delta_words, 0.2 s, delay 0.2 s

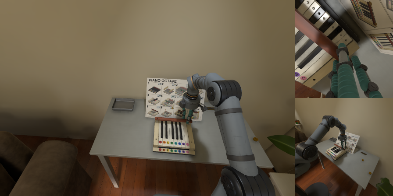R 266 702 576, 6 100 -2, 10 1 99, 32. Base. Camera 799, 0 67 75, 100 0 0

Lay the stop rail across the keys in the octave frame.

R down 5 near 1 tipaway 0 close 9
